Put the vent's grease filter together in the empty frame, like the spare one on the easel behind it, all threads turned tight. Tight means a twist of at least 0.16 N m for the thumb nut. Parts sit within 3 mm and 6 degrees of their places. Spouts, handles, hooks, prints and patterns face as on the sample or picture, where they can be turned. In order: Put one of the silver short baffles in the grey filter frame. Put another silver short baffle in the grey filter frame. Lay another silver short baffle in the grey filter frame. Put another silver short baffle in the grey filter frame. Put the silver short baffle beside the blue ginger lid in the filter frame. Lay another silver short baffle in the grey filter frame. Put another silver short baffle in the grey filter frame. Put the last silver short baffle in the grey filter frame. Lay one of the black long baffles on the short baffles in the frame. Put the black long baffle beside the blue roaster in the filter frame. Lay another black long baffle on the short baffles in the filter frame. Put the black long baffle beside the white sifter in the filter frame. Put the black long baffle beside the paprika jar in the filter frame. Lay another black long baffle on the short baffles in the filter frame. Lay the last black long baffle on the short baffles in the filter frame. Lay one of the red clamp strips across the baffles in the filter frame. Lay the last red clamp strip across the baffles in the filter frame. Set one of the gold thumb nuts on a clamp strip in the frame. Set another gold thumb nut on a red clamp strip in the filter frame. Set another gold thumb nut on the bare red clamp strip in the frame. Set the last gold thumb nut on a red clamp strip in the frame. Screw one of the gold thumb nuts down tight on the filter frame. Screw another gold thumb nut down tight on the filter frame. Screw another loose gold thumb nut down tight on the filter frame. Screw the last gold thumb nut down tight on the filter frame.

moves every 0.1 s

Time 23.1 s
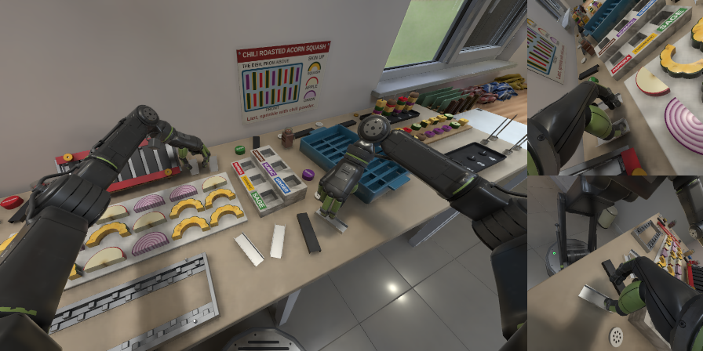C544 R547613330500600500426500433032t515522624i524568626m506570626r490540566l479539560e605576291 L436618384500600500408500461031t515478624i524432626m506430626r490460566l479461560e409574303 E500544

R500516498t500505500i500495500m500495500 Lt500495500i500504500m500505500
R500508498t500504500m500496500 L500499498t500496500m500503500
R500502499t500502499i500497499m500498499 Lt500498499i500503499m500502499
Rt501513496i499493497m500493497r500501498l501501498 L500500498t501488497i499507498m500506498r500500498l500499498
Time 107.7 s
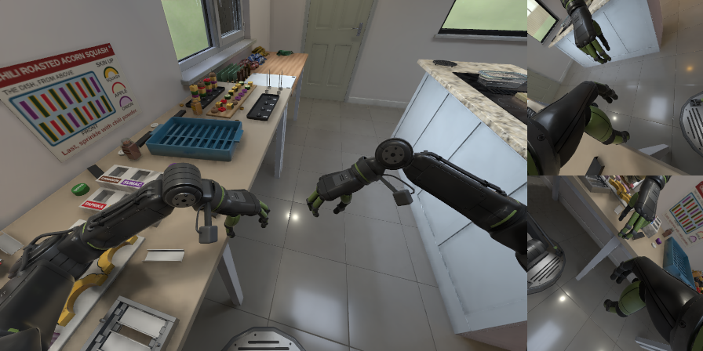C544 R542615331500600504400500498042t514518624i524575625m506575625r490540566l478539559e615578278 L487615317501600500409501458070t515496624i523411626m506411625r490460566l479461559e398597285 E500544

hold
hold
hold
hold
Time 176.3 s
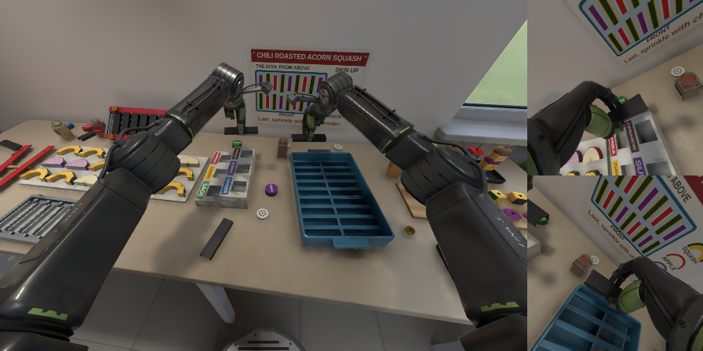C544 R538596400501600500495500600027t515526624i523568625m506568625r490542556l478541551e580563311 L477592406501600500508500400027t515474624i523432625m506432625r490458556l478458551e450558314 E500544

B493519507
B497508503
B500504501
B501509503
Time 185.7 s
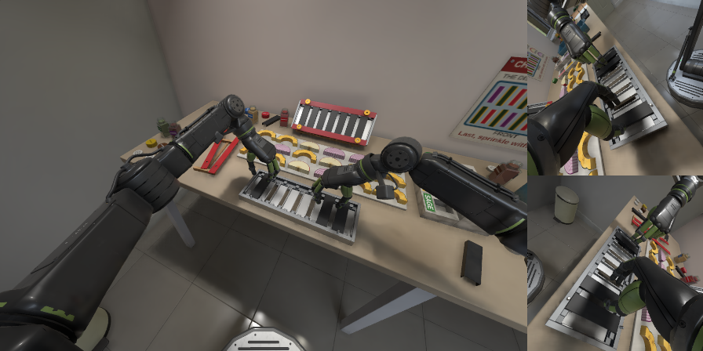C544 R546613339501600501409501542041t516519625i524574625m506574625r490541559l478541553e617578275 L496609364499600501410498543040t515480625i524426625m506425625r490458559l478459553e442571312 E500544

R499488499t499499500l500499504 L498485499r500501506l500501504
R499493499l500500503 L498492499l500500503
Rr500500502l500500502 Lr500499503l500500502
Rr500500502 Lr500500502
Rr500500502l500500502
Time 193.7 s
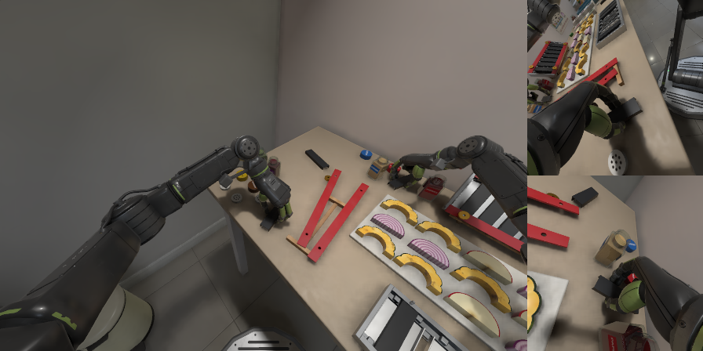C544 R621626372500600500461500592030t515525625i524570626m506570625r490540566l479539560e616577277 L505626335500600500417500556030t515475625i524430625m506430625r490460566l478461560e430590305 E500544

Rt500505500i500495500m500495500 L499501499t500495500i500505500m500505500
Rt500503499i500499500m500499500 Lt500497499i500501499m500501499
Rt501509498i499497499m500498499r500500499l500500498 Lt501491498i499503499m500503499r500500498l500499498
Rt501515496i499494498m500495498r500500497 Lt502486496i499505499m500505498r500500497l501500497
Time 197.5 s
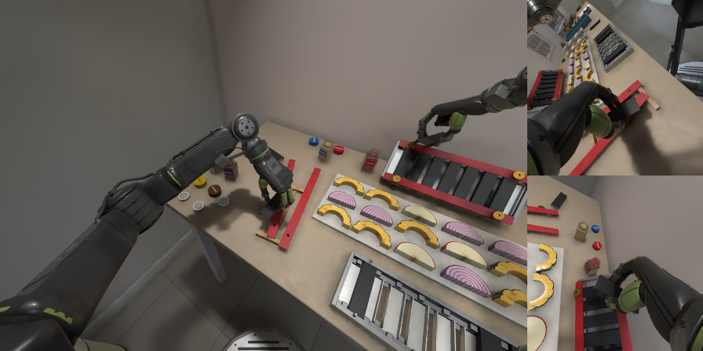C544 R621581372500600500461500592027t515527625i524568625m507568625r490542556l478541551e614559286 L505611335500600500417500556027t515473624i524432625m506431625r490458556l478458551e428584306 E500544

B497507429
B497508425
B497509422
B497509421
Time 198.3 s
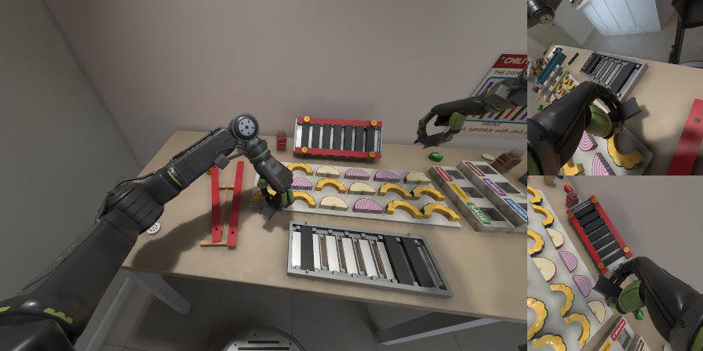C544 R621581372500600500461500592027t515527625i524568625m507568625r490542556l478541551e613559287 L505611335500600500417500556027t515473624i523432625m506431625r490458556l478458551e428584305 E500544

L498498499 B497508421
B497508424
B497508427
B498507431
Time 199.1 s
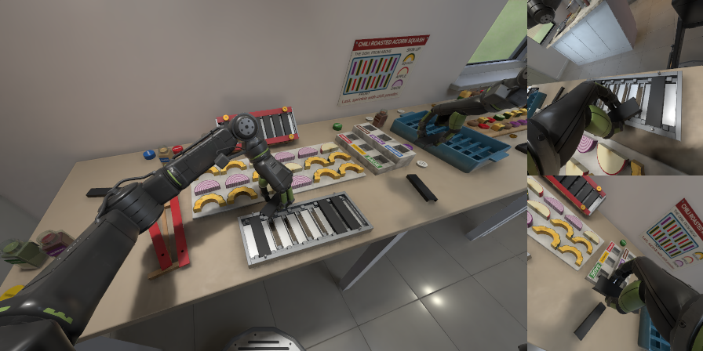C544 R621581372500600500461500592027t515527625i524568625m507568625r490542556l478541551e614559285 L505611335500600500417500556027t515473624i523432625m506431625r490458556l478458551e429584306 E500544

B498504459
B498503467
B499503474
R499499498 B499502481
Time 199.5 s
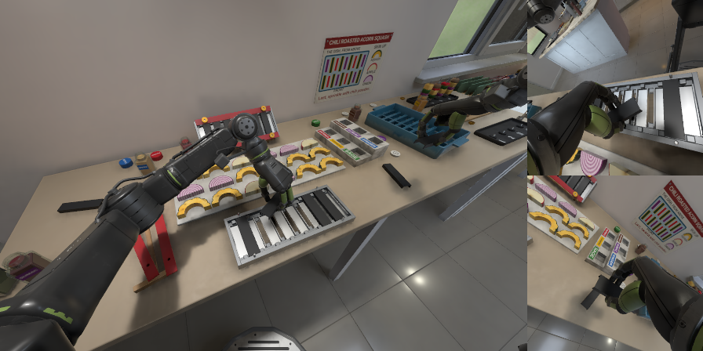C544 R621581372500600500461500592027t515527625i524568625m507568625r490542556l478541551e615559284 L505611335500600500417500556027t515473624i523432625m506431625r490458556l478458551e430584307 E500544

B500501489
hold
hold
hold
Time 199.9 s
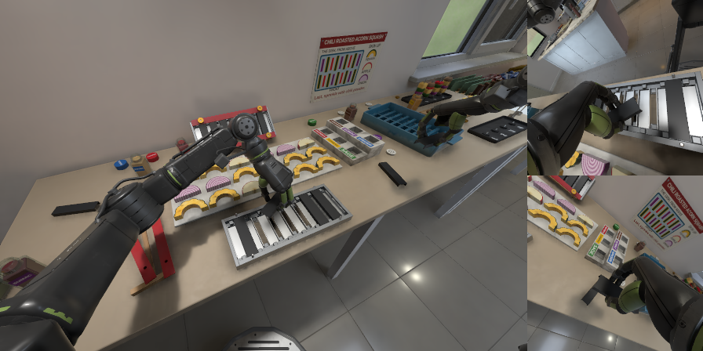C544 R621581372500600500461500592027t515527625i524568625m507568625r490542556l478541551e615559283 L505611335500600500417500556027t515473624i523432625m506431625r490458556l478458551e430584308 E500544

hold
hold
R487493493500494500500 L497495495500493500500t500486496
R472489488500487500500 L495493491500486500500
R456488481500479500500 L492494487500478500500
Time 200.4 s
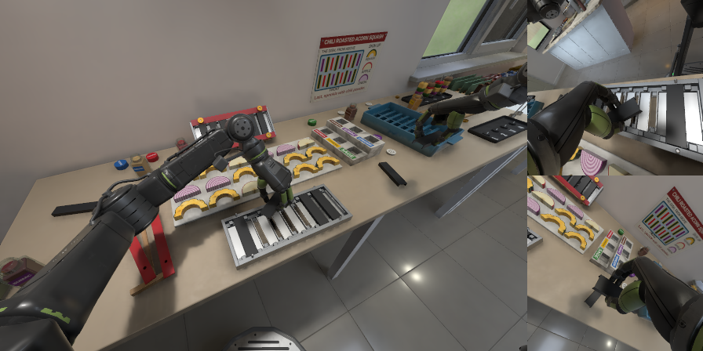C544 R616579369500600500452500588027t515527625i524568625m507568625r490542556l478541551e616559282 L504609334500600500412500547027t514474624i523432625m506431625r490458556l478458551e426585306 E500544

R444490474500473500500 L490496483500471500500
R438493472500471501500 L489498482500468500500
R437495472500470501500 L490499482500468500500
R437497473499469501500e495504506 L490499482500469500500
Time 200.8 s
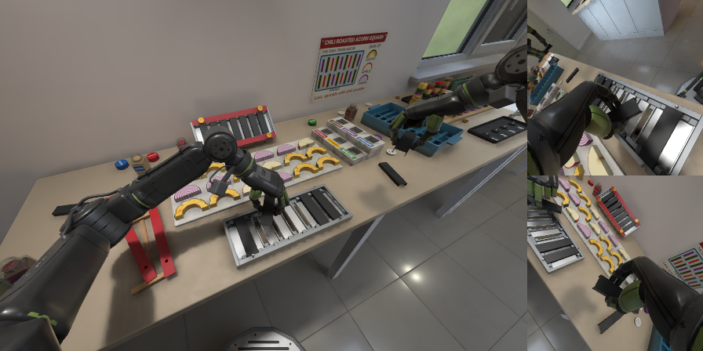C544 R591576358501600501420500560027t515527625i524568625m507568625r490542556l478541551e617563280 L500609327500600501400500503027t514474624i523432625m506431625r490458556l478458551e413589300 E500544

R437498473499469501500 L491501482499470500500
R437500473499469501500 L492508484499474500500
R437505472499469501500 L493515488500479500500
R439513473499470501500 L495517493500487500500t502486497
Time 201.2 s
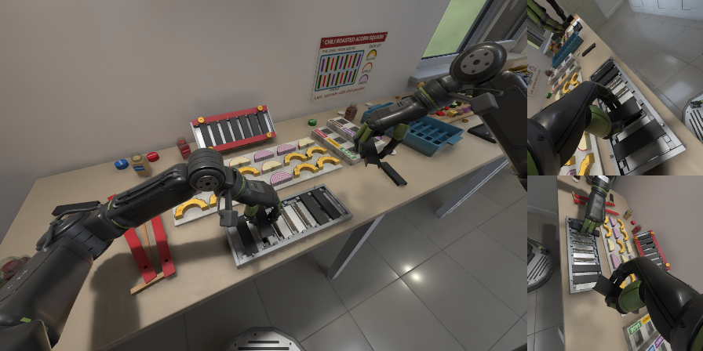C544 R564577347501600500402501517027t515527625i524568625m507568625r490542556l478541551e613565286 L497612321500600501407500464027t514474624i523432625m506431625r490458556l478458551e406593295 E500544

R441521474500471501500 L498515496
R445530476500474501500 L499509498500499501500
R450538478499476501500e480520514 L499504499
R459546481499480500500e482523509 L500500499500500500500
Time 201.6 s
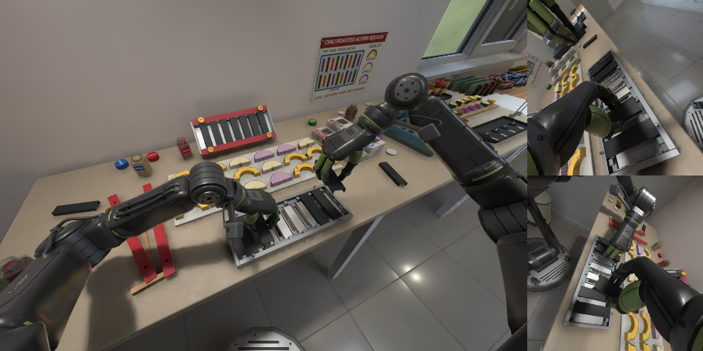C544 R540590336500600500403500477027t515527625i524568625m507568625r490542556l478541551e604573293 L496617320500600500409500459027t514474624i523432625m506432625r490458556l478458551e405595293 E500544

R467550485500484500500e484525505
R478548489500489501500e490523500
R488541493500494501500
R495530496
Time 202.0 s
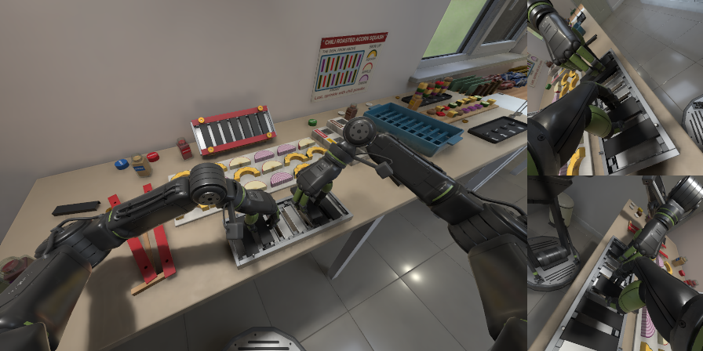C544 R530612332500600500408500460027t515527625i524568625m507568625r490542556l478541551e600583293 L497617320500600500409500460027t514474624i523432625m506432625r490458556l478458551e406595293 E500544

R498519498
R500510499
hold
hold
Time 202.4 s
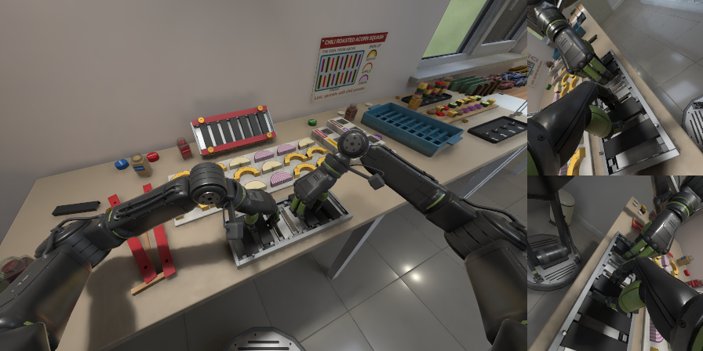C544 R529617332500600500408500460027t515527625i524568625m507568625r490542556l478541551e600586292 L497617320500600500409500460027t514474624i523432625m506432625r490458556l478458551e405595293 E500544

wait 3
R500499500 L500499499
R501499500t500515496i500493498m499492497r500501500
R500499499
hold
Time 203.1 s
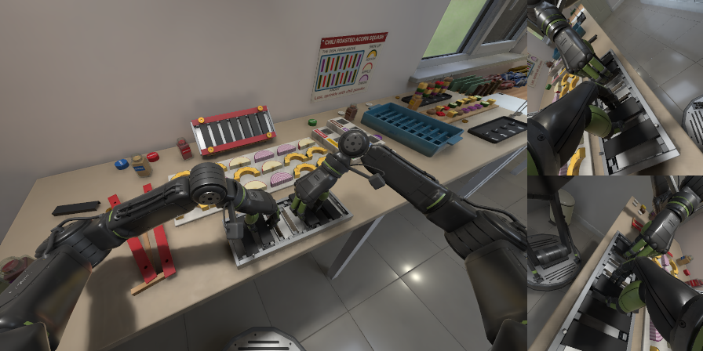C544 R530617332500600500408500460027t515527624i524568625m506568625r490543556l478541551e600586292 L497617320500600500409500460027t514474624i523432625m506432625r490458556l478458551e406595293 E500544

hold
R498500497500499499500 L500500498497498498500
R498501496499499498500 L499502497494497497500
R498502497 L499503498496498497500
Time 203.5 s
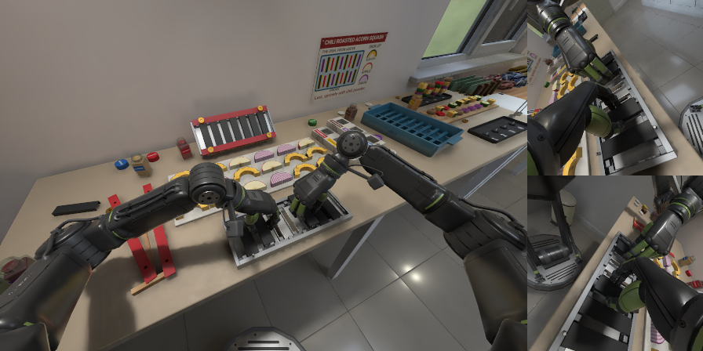C544 R529618331501600499409501459027t515527624i524568625m506568625r490543556l478541551e599586292 L497618319502600496410500457027t514474624i523432625m506432625r490458556l478458551e405596292 E500544

R499503499 L499504499
R499503500 L499503500500500500500
R499502501 L499502501
R499505500503500501500 L500505500502500501500
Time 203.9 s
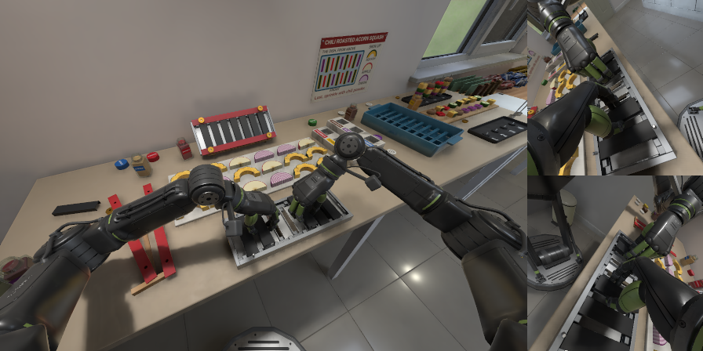C544 R529619331502600499409501459027t515526624i524568625m506568625r490543556l478541551e599586293 L497619320503600495410501457027t514474624i523432625m506432625r490458556l478458551e405597291 E500544

R500509498505500502500 L500509497505500502500
R501508497504500502500 L500508497505500502500
R501505497502500501500 L500505498
R500502499t502515496i499493499 L500502498t503486496
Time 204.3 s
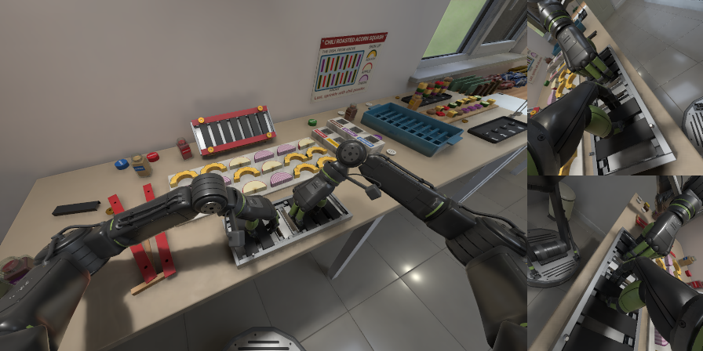C544 R529623331499600504409501459027t515526624i524568625m506568625r490543556l478541551e601588290 L497623319501600500410501457027t514474624i523432625m506432625r490458556l478458551e405598290 E500544

hold
hold
hold
R498499498t501508498i500497499m500496498 L501500500t501493499i500504499m500504499
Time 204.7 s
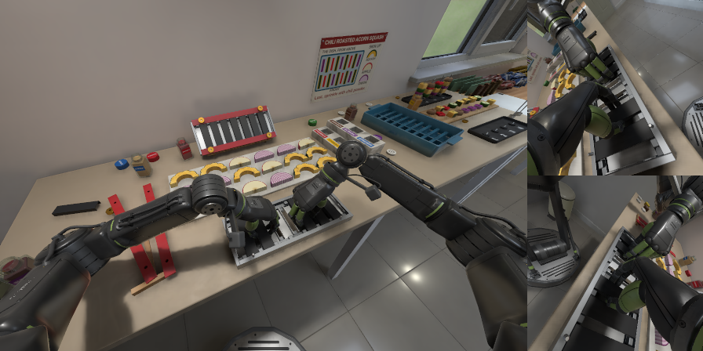C544 R529623331499600504409501459027t515526625i524568625m506568625r490543556l478541551e601588290 L497623319501600500410501457027t515474624i524432625m506432625r490458556l478458551e405599290 E500544

R497499498t499500500i500500499m500499500 L502499500t500500501i500501500m500501500
R498498498t500498500i500502500m500502500 L501498500t500502500i500497500m500497500
R499494499t500497500i500505500m500505500 L500495500t500502499i500496500m500496500
R501483500500502500500i500504501m500504500 L498485500
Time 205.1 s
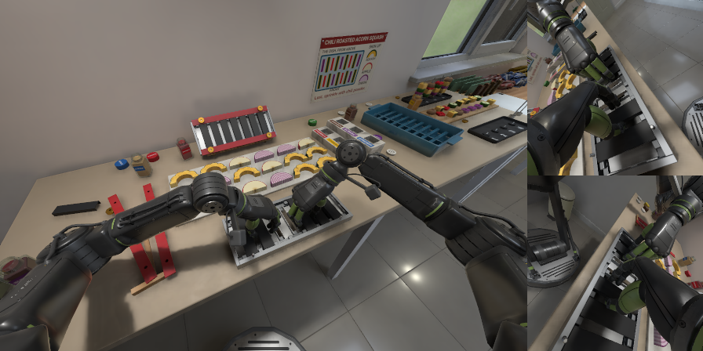C544 R529622331499600504409501459034t515523625i524572625m506571625r490543556l478541551e600588290 L497622320501600500410501457033t515477624i524429625m506429625r490458556l478458551e405598291 E500544

R504474502500506500500t500501500i500500501m500499500 L492476500500498500500t500499500i499500500m499500500
R515474508500516500500t500496500i500503500m500503500r500499502l500499501 L471477504500492500500t500504500i500496500m500496500r500500503l501502502
R524481513500526500500r500498506l500498505 L449482507500487500500r500501504l500501503
R528487516500531499500i499503499r500499504l500499504 L439487508500485501500r501503504l500502505
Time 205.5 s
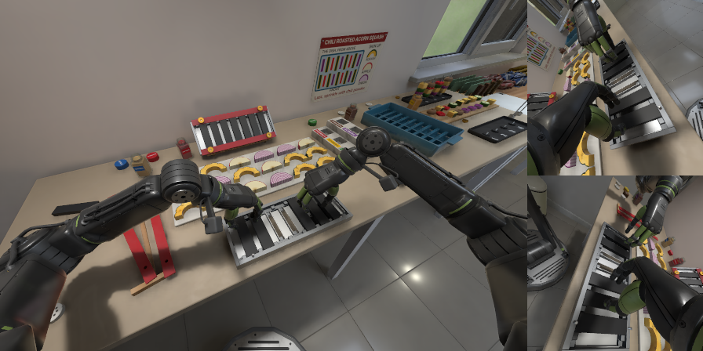C544 R536612335500600504401501488040t515519625i524575625m506574625r490541560l478540554e606584287 L481613322501600500417501445040t514481624i524426625m506425625r490459559l478459554e396593287 E500544

R529491516500532499500i499501500r500499502e522489481 L437491509500485501500r500501505l500501503
R529495516500532500500r500500502l501500502 L437494509500485500500r500501505
R529497516500531500500 L437495509500484500500r500499503l501500502
R530499516500531500500r500500502l500500502 L437496509500484501500r500500502
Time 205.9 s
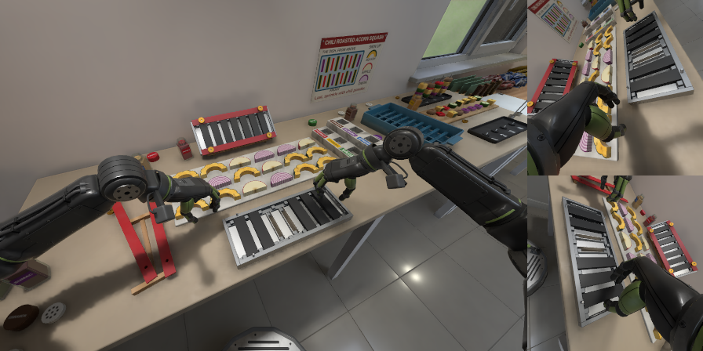C544 R550610343502600502406501535042t515519625i524575625m506575625r490541562l479540557e615580279 L454610326501600500432501427041t514481624i524425625m506425625r490460565l478460557e378584270 E500544

R530499517500532500500r500500502l500500502 L437498510500484501500r500500502
R530499517500532500500 L436499510500484501500l500500502
R529499516500532500500r500500502 L437499509500484501500
R530500516500532499500l500500501 L437499509500484500500
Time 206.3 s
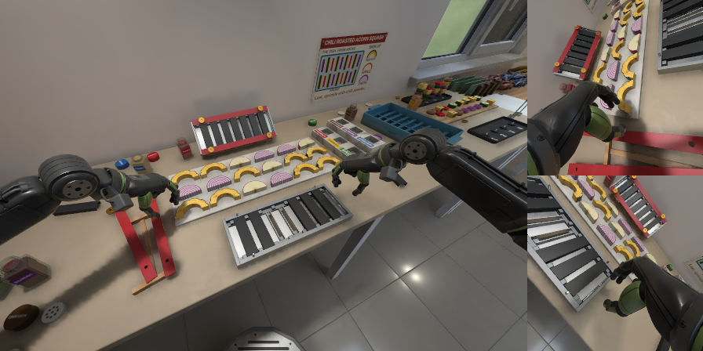C544 R563610351502600501434501575042t515518625i524575625m506575625r490541565l478540559e620578273 L426610331500600500452500412041t514481624i524425625m506425625r490460566l478461559e368572253 E500544

R530500516500532499500 L436499509500484500500
R530499517501532500500r500499501 L436499509500484501500
R530499517501532500500 L437499509500484501500
R530499516500532500500 L437500509500484501500
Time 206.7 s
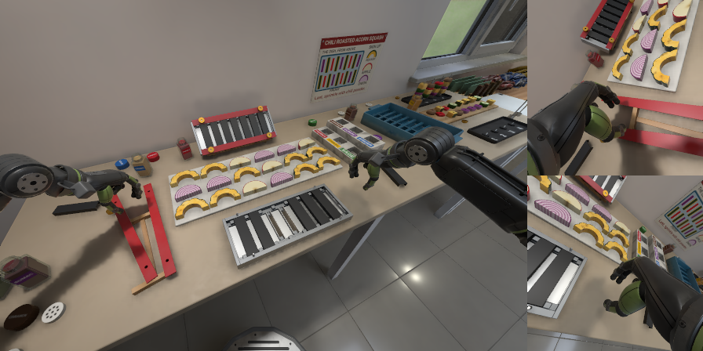C544 R576610359502600500477501597042t515518625i524575625m506575625r490540566l478540559e621577272 L398610335500600500475500403041t514481624i524425625m506425625r490460566l478460559e364561242 E500544

R530499516500532500500 L438501509500484501500
R530499516500532499500e495499509 L438502509500484501500
R529499516501532499500e493499512 L438502509500484501500
R529498517501531500500e490502515 L439503508500485501500
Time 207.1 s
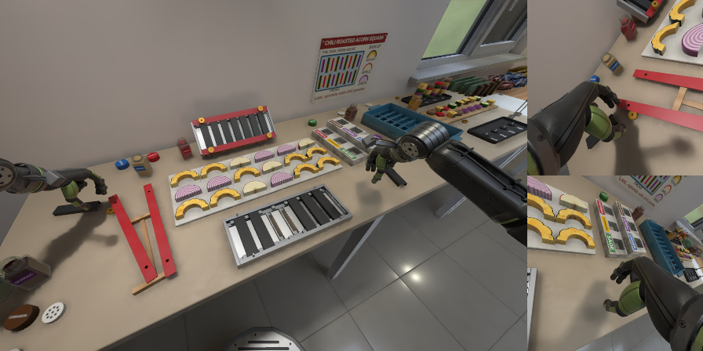C544 R589610366501600499526501597042t515518625i524575625m506575625r490540566l478540559e619577275 L370612340500600499499499400041t514481624i524425625m506425625r490460566l478460559e364559240 E500544

R530500517500531500500e488502517 L442504508500486501500
R530499516501532499500 L451505507500487501500
R530499516501532499500 L462506505500489501500
R531500516501532500500 L477509502500494501500
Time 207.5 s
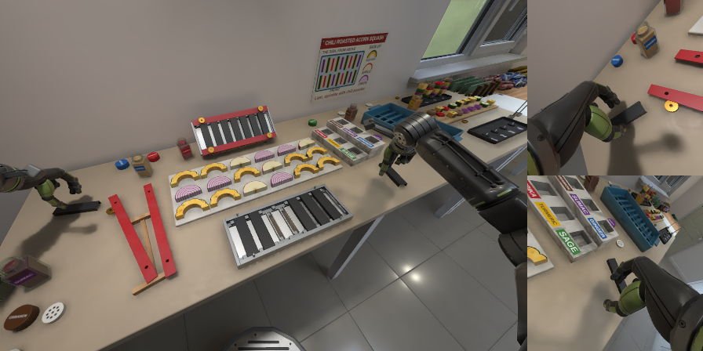C544 R603611374500600499568501573042t515518625i524575625m506575625r490540566l478540559e613578283 L350615342500600499517499401041t514481624i524425625m506425625r490460566l478460559e365564244 E500544

R530501516500532500500 L490509501501497501500
R530502516500531499500 L497505499
R529503516501530499500 L500502499
R525505513501526499500
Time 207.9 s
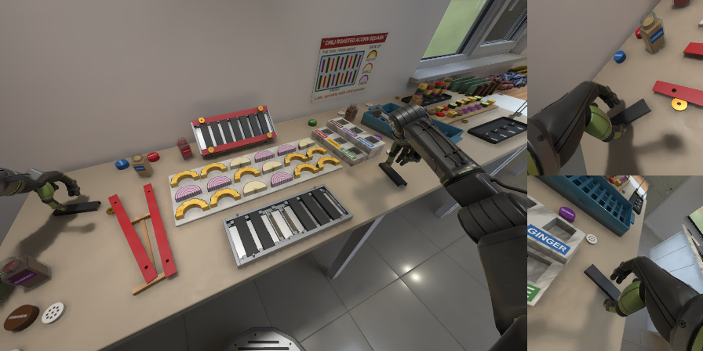C544 R616612381499600499594501535042t515518625i524575625m506575625r490540566l478540559e602576295 L348617343500600500518500402041t514481624i524425625m506425625r490460566l478460559e365565244 E500544

R520507510501521499500
R513510506501513499500
R507511502500506500500
R503507500500503500500
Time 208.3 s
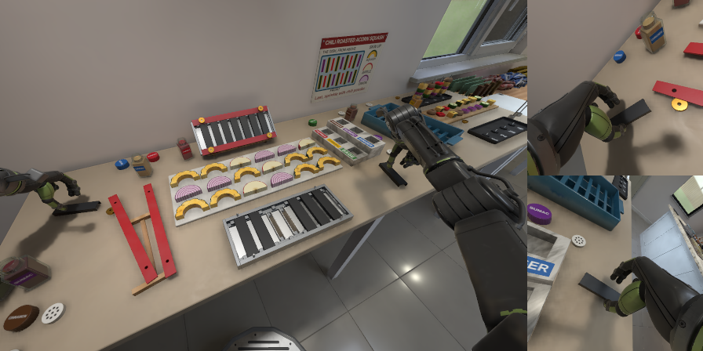C544 R620617384499600499598501517042t515518625i524575625m506575625r490540566l478540559e592573302 L348617343500600500518500402041t514481624i524425625m506425625r490460566l478460559e365565244 E500544

R502502499
hold
R500500499
R500500499
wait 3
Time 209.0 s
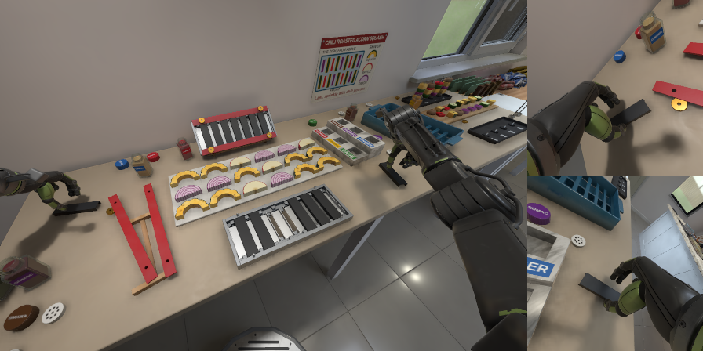C544 R620617384500600500599500517042t515518625i524575625m506575625r490540566l478540559e592573302 L348617343500600500518500402041t514481624i524425625m506425625r490460566l478460559e365565244 E500544

L502498499
R502500498 L503497499
hold
L501498498
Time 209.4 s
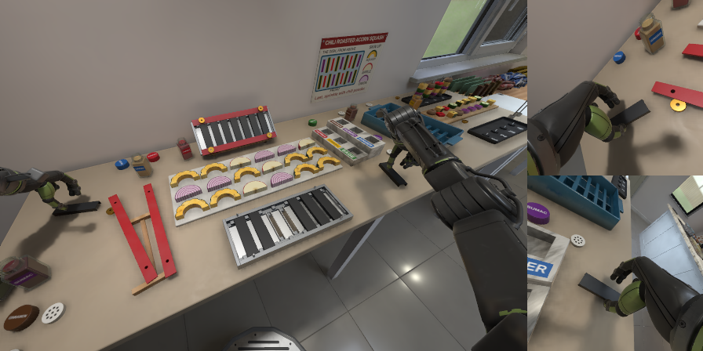C544 R621617384500600500599500517042t515518625i524575625m506575625r490540566l478540559e592573302 L349617343500600500518500402041t514481624i524425625m506425625r490460566l478460559e365565244 E500544

hold
hold
R502506499500499500500 L499505500
R503512500 L498511501500499500500
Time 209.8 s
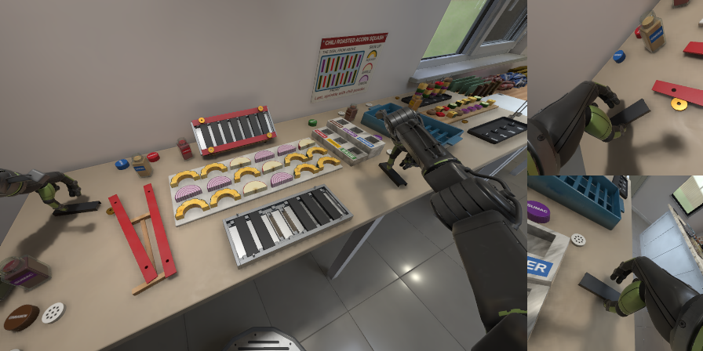C544 R621619384500600499598500518042t515518625i524575625m506575625r490540566l478540559e592574302 L348619343500600500518500402041t514481624i524425625m506425625r490460566l478460559e365565244 E500544

R502515500501499500500 L499514500
R501513500t500506500i500495500m500496500 L500513499500499500500t501496500i500504500m500505500
R501511499 L500510499
R501509498t500506500i500495500m500496500 L500508499t500496500i500504500m500505500
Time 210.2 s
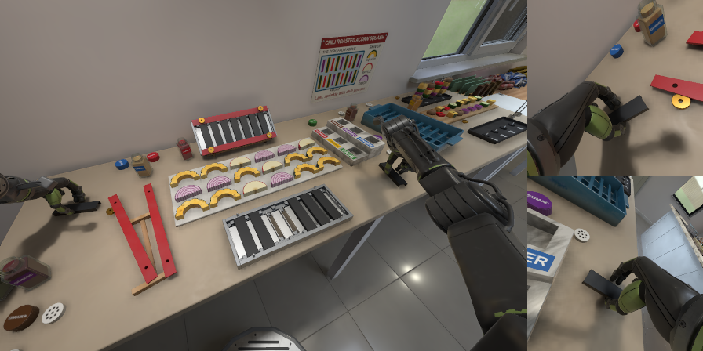C544 R621625384500600500598500518033t515524625i523571625m506572625r490540566l478540559e591576302 L348625343500600500520500402034t515478624i524429625m506429625r490460566l478460559e366567245 E500544

R501505498t500505500i500495500m500496500 L501504499t500497500i500504500m500505500
Rt500505500i500495500m500496500 Lt500497500i500504500m500505500
Rt500500499i500499500m500495501 L501499499t500497500i500504500m500505500
Rt501505498i500498499m500499499 Lt500501500i500504500m500499500
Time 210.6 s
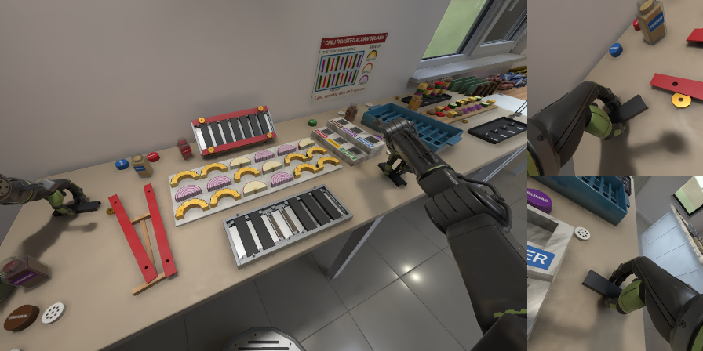C544 R621626384500600500598500518029t515524625i524568626m506568626r490540566l478540559e591577302 L348626343500600500520500402029t515477624i524433625m506433626r490460566l478460559e366568245 E500544

Rt501512497i499495498m500498498r500501498l501500498 Lt500499500i499500500m500501500
R501500499t501517496i499493498m500496497r500500497 Lt501493499i500501500m500504499r500500499l501500499
Rm500494498l501500497 Lt501486498i499504499m500507498r500500497l501500497
R500497498r500500497 L501497499t501485496i500506498m500507497
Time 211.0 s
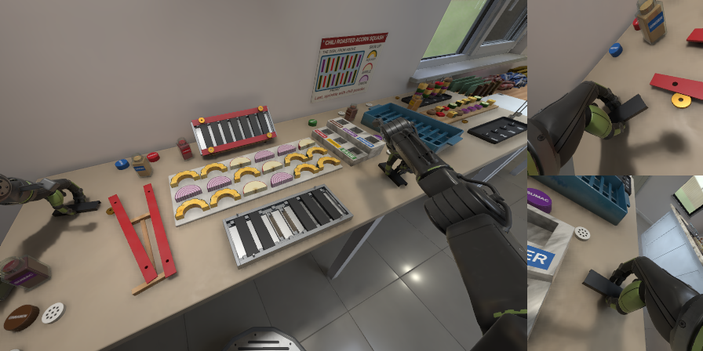C544 R621626384500600500598500518027t515527624i524568625m506569625r491540563l479540557e591577302 L348626343500600500520500402027t515476624i523433625m507433626r490460564l479460557e366568245 E500544

R498486497500498500500i499492499l500500498 L504486499500501500500r500500497l501500497
R495474496500494500500r500500497l500500498e515494493 L508474498500502500500t501485496i499508498m499509497r500500497
R487472492500486500500e525497485 L522470496500505500500r500500497l500500498
R479477487500479501500t502514497i499492498r499500497l500501498e530502478 L536471495500509500500r500500497l500500498
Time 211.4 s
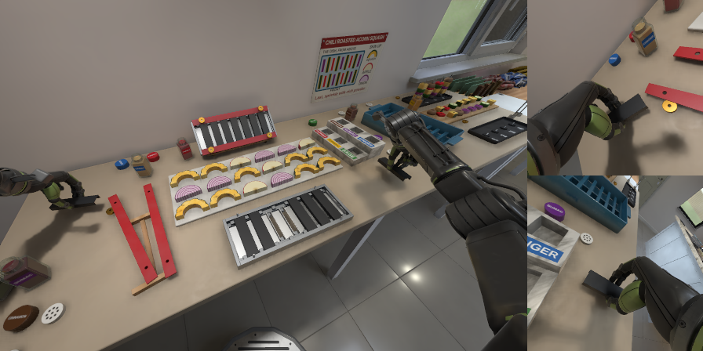C544 R617616382501600500594499533027t514527624i523568626m506569625r491540560l479540554e598576298 L355616342500600499514499401027t515475624i523433625m506434625r490460561l479460555e365564243 E500544

R473483484499474501500 L547474494500513500500
R469487483499471501500r500501497l500501498 L555479493500515499500r500499497l500499498
R467491482500469501500 L560484493500516499500
R466495483500468501500 L562487493500516499500
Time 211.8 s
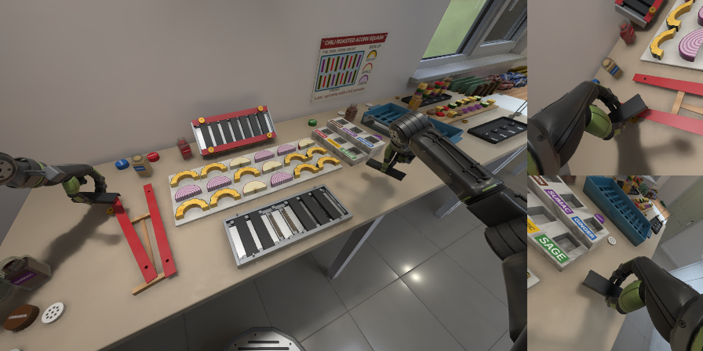C544 R603611375501600500571499570027t515526624i523568626m506569625r490541557l478541552e610578287 L379608340500600500491500400027t515475624i523434625m506434625r490459558l479459552e364560241 E500544

R466497483499468501500r499501499l500501499 L563490492500517499500t500485497r500499498l500499499
R466498482499468501500 L564493492500517499500
R467499482500468501500 L563495493500517499500e503513517
R467500483500468501500r500502499e512497484 L562497493500517500500i500506498r499498499l500499499
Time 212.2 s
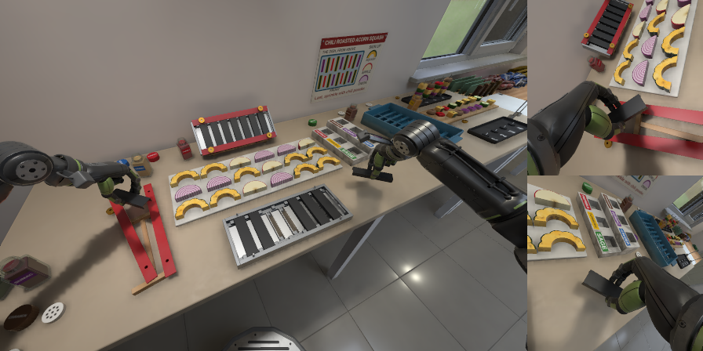C544 R588611367501600500529500596027t515526624i523568626m506569625r490542556l478542551e616579278 L406606337499600500466499406027t515476624i523434625m506434625r490458556l478458551e365564245 E500544

R467499483500468501500 L564498492500518500500
R467499483500468501500 L564499491500517499500
R466499483499468501500 L564499492500517499500
R466499483499469501500 L563500492500517499500
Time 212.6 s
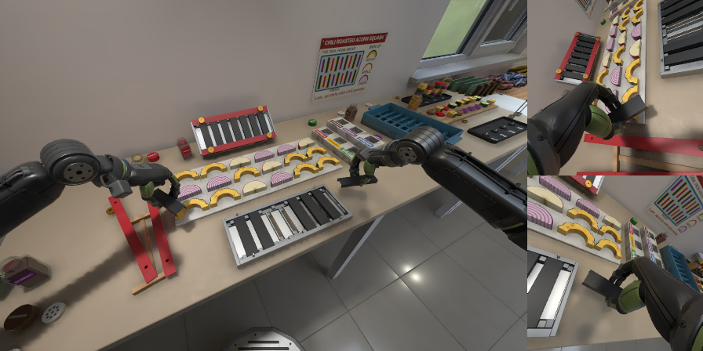C544 R573611360501600500481500598027t515526624i523568626m506569625r490543556l478542551e619578274 L434606334499600500442500418027t515476624i524434625m506434625r490457556l478458551e369574258 E500544

R466499482500468502500 L564501492500517499500
R467499482500468501500 L563501492500517499500
R467499483500469501500 L561502491500517499500
R465499483500468501500 L560503491500516500500
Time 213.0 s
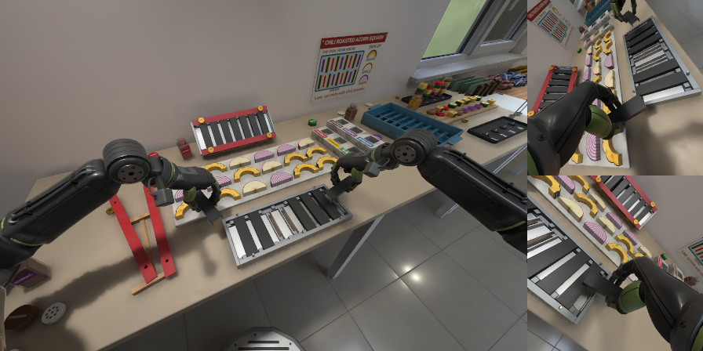C544 R558611352500600500438500578027t515526624i523568626m506569625r490543556l478542551e618579275 L462607330500600500423500436027t515476624i524434625m506434625r490457556l478458551e381584275 E500544

R466498482500468501500 L554504492500514500500
R466498482499468500500 L545505494500512499500
R466498482499468500500 L533505495500509499500
R466498483500469501500 L521505496500506500500
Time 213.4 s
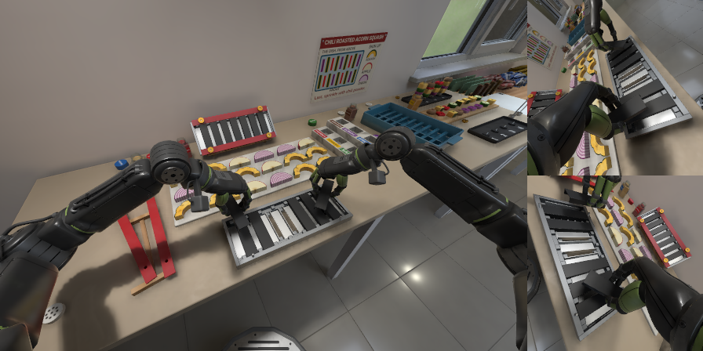C544 R542611345500600500408500540027t515526624i523568626m506569625r490543556l478542551e612581281 L480609328500600499414499450027t515476624i524434625m506434625r490457556l478458551e394589287 E500544

R466499482500469501500 L511504497500503500500
R466501482500468500500e479502522 L503502498501501499500
R466502482500469500500e476502523
R466502483500470500500
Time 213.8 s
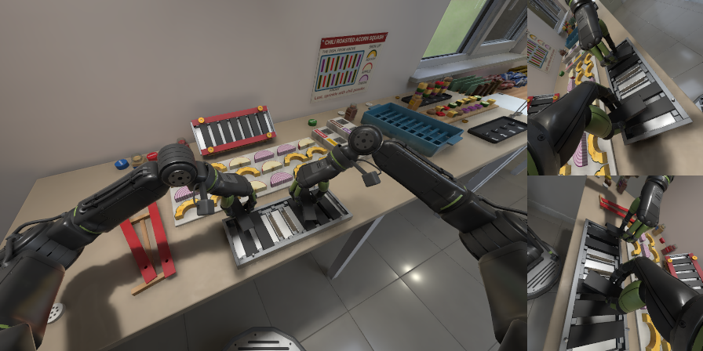C544 R528612337500600500400500493027t515526624i523568626m506569625r490543556l478542551e604583290 L482611328500600500413500451027t515476624i524434625m506434625r490457556l478458551e396591288 E500544

R470504484500472500500
R475506486500476500500
R482508490500483501500
R490510494500490501500
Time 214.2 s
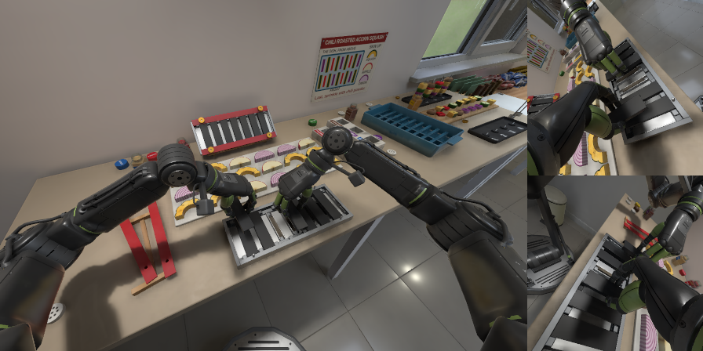C544 R518615332500600500408500462027t515526624i523568626m506569625r490543556l478542551e594585297 L482611328500600500413500451027t515476624i524434625m506434625r490457556l478458551e396591288 E500544

R496509496500496500500
R499505498500499500500
hold
hold
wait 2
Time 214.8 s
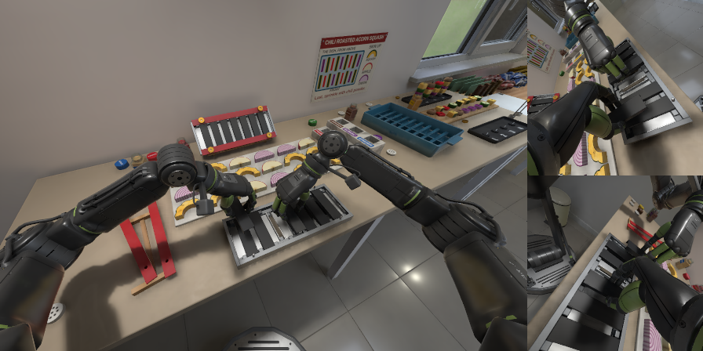C544 R517618332500600500408500460027t515526624i523568626m506569625r490543556l478542551e592587297 L482611328500600500413500451027t515476624i524434625m506434625r490457556l478458551e396591288 E500544

hold
L500499499
R500498500
L499499499
hold
L500499499
hold
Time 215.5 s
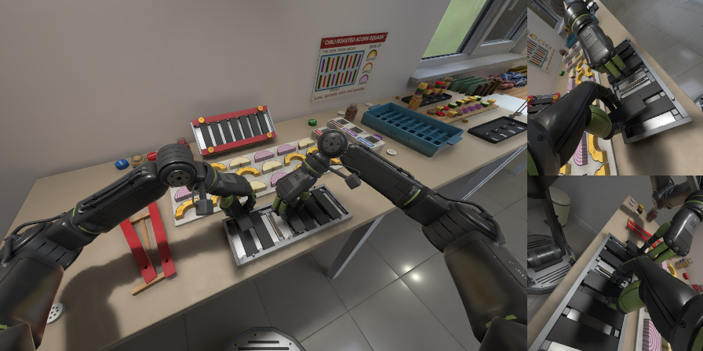C544 R517617332500600500408500460027t515526624i523568626m506569625r490543556l478542551e592587297 L481611328500600500413500451027t515476624i524434625m506434625r490457556l478458551e396591288 E500544

R498500499496501498500
R497502499493501497500t503514497
R498503499
R499503499
